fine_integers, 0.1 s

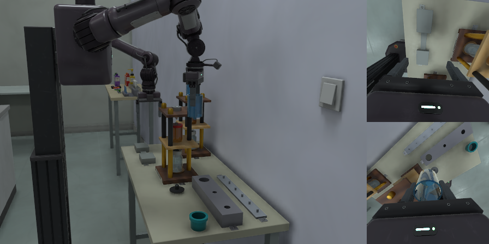R 449 -93 365, 0 -1 -100, -49 -87 1, 60. L 341 346 222, 0 0 -100, 100 1 0, 101. Base. Camera 56 -1367 602, 26 94 -23, 97 -26 1
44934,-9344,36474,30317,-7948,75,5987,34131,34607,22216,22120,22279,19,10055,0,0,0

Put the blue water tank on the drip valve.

43800,-4422,39521,30343,-7955,12,5181,34138,34607,22241,22115,22278,26,10055,-16,-7,2
